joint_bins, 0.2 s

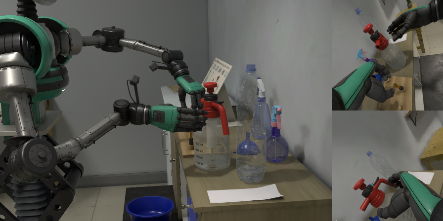R joints 10 30 -42 121 133 63 -25, 512 -102 1048, 87 47 -15, 48 -88 1, 76, tips 15 2 124, 21 92 125, 4 93 125, -13 93 122, -27 95 107. L joints 92 46 -101 97 94 -42 -7, 517 86 1003, 0 -1 -100, -57 82 -1, 29, tips 15 -25 125, 24 -69 125, 6 -69 125, -10 -41 66, -21 -39 60. Torso joints 341. Base. Camera 363 -1371 1331, 5 98 -21, 100 -6 -5

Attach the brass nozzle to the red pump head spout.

133 125 128 119 129 121 131 201 128 128 128 128 128 128 128 128 128 128 128 128 128 128 128 124 127 127 126 127 131 126 78 128 128 128 128 128 128 128 128 128 128 128 128 128 128 128 128 128 128 128
